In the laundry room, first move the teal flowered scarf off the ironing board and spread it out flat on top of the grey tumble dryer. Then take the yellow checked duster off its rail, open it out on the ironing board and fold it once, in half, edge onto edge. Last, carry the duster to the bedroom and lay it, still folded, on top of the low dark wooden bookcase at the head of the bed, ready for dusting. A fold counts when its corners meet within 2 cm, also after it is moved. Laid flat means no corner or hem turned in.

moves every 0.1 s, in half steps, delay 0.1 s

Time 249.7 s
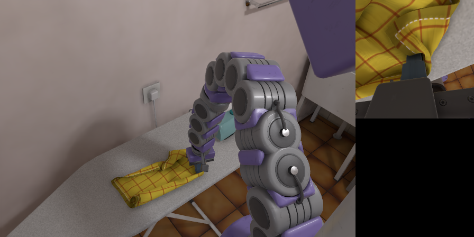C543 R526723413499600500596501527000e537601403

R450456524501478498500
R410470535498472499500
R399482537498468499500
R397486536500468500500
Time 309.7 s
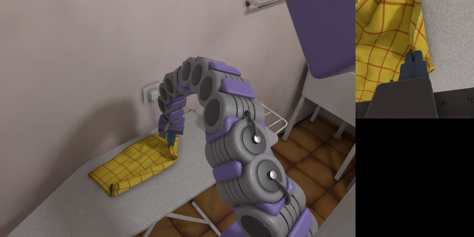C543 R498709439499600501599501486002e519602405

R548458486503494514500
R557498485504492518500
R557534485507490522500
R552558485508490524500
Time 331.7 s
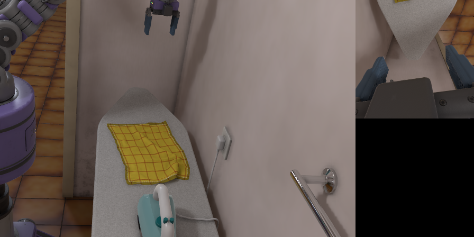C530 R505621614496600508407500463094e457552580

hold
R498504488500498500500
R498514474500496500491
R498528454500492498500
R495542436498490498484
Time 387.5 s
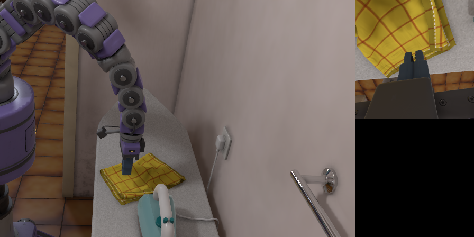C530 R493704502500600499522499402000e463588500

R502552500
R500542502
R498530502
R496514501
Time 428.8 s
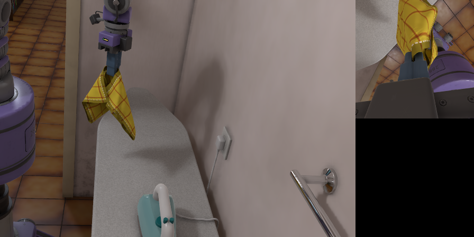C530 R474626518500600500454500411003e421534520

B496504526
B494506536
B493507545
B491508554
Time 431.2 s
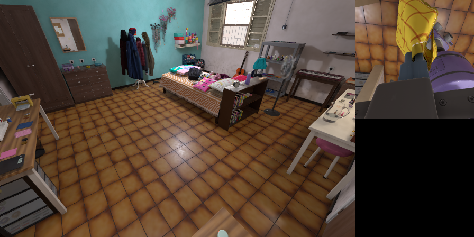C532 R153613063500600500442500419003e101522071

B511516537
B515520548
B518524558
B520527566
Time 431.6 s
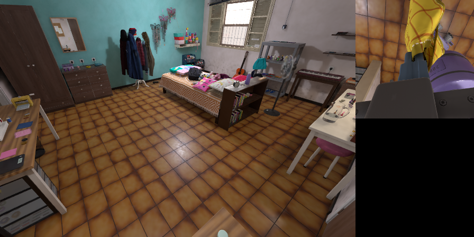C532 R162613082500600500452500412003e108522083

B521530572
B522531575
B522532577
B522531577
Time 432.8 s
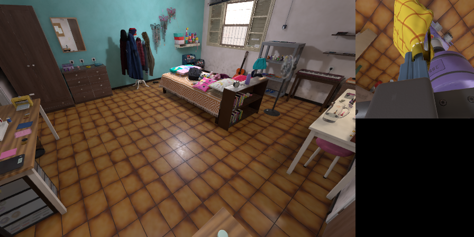C532 R167613181501600499505499400003e121522153

R503498492 B503500500
B506500499
B509500500
B514501500
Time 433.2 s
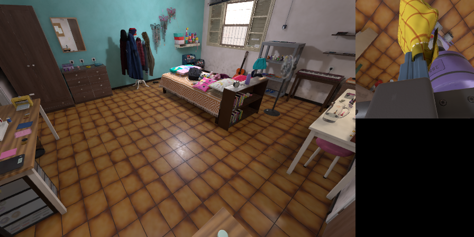C532 R169613181500600500505500400003e123522155

B518501500
B522502500
B525501500
B529501500
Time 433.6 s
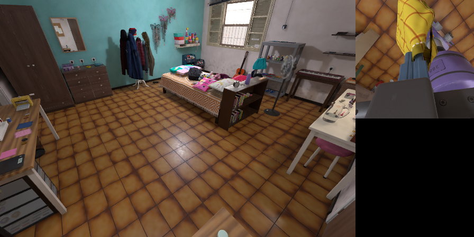C532 R175613187500600500505500400003e128522160

B532501500
B536501500
B539501500
B543501500
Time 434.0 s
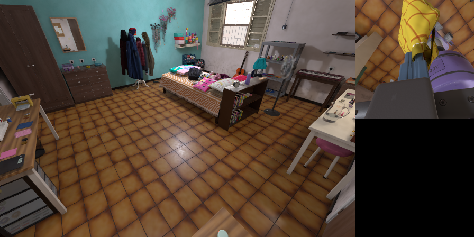C532 R186613196500600500505500400003e138522169

B546502500
B549502500
B552502500
B555502500
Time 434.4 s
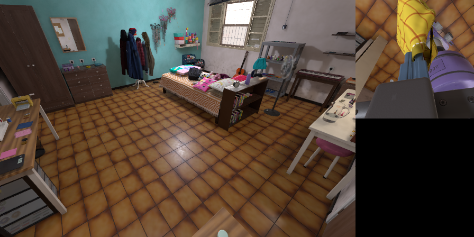C532 R201613209500600500505500400003e153522182

B557502500
B560502500
B562502500
B564502500
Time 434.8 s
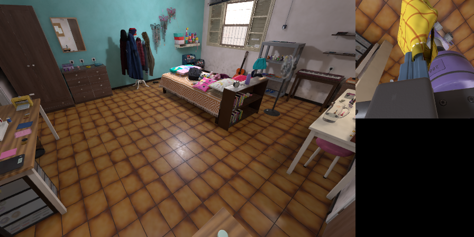C532 R223613228500600500505500400003e177522202

B566503500
B568503500
B571503500
B572503500
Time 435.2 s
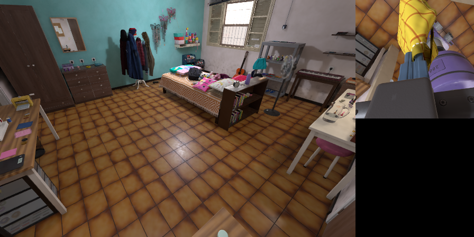C532 R243613244500600500505500400003e194522216

B573503500
B574502500
B575502500
B576503500
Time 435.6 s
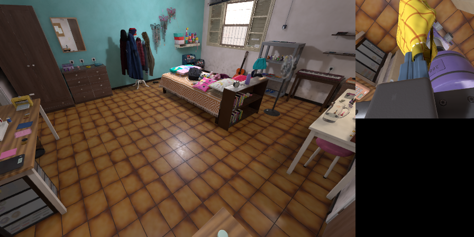C532 R267613265500600500505500400003e218522236

B576503500
B576503500
B577503500
B577503500
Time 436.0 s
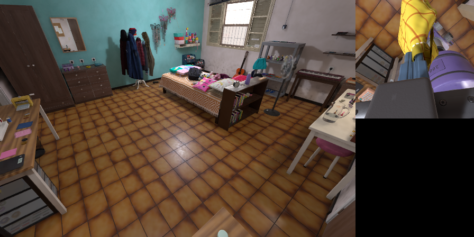C532 R292613286500600500505500400003e243522258

B577503501
B576503501
B575503500
B574503500
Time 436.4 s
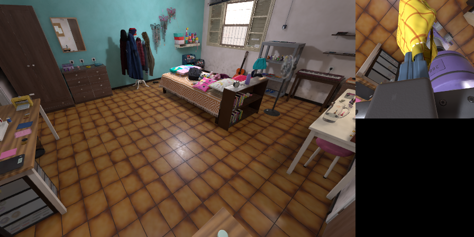C532 R318613308500600500506500400003e269522279

B574502500
B573502500
B571503500
B570503500
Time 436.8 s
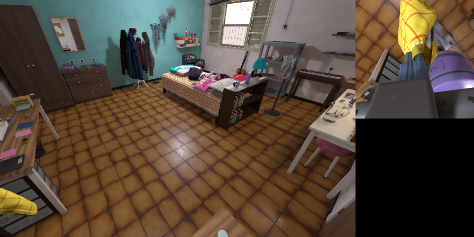C532 R342613328500600500506500400003e293522300

B567502500
B566502500
B564503500
B562503500
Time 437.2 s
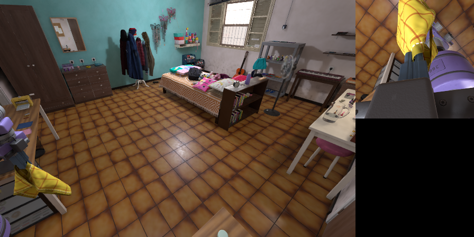C532 R364613347500600500506500400003e315522319

B560502500
B557502500
B554502500
B551502500
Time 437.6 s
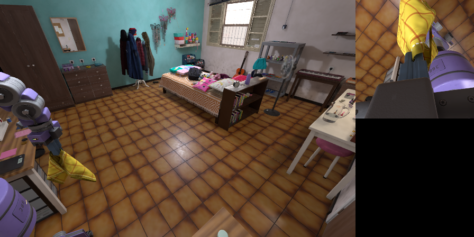C532 R384613364500600500506500400003e335522336

B548501500
B545501500
B542502500
B538502500
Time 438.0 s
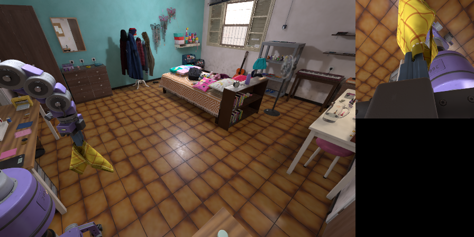C532 R399613377500600500506500400003e352522349

B535501500
B532501500
B528501500
B524501500
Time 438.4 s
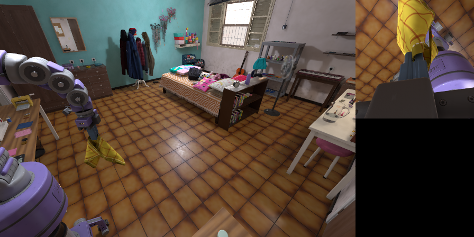C532 R412613388500600500506500400003e366522361

B521501500
B517501500
B513501500
B509500500
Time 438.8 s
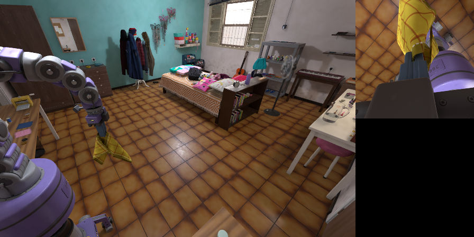C532 R417613392500600500506500400003e370522365

B506500500
hold
B502500500
B505500500
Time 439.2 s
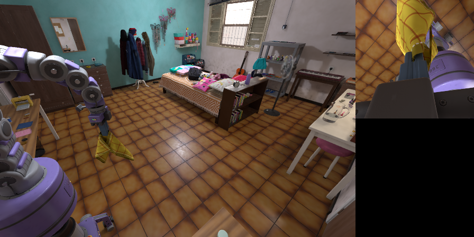C532 R419613393500600500506500400003e373522367

B509500500
B513499500
B517499500
B520499501
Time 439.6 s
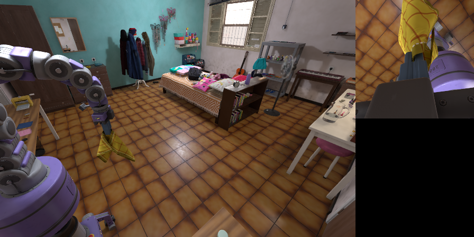C532 R422613396500600500506500400003e376522369

B523499501
B527499500
B530499500
B533499501
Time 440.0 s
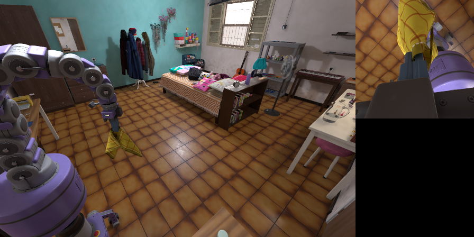C532 R431613402500600500506500400003e384522375

B536499501
B540499500
B543499500
B546499501
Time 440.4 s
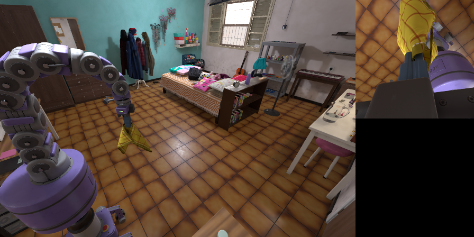C532 R444613412500600500506500400003e396522385

B548498501
B551498501
B554498501
B557498501
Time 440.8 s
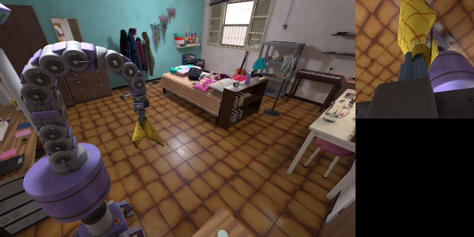C532 R461613425500600500506500400003e413522397

B559498500
B561499500
B563499501
B565498501
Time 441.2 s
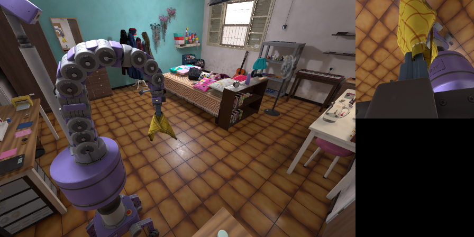C532 R481613441500600500506500400003e433522412

B567497501
B569497501
B570498501
B571498501
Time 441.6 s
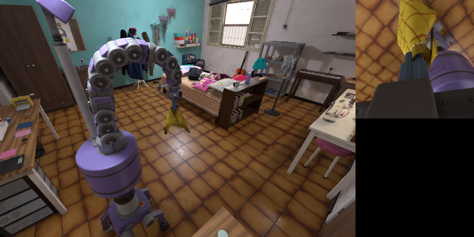C532 R505613459500600500507500400003e456522430

B572498501
B574498501
B575498501
B576497501
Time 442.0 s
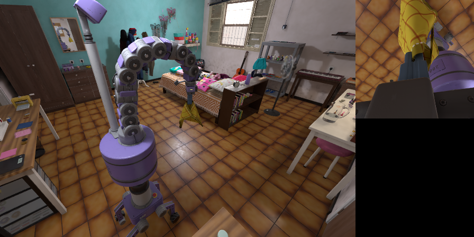C532 R530613478500600500507500400003e481522449

B577497501
B577498501
B577498501
B577498501
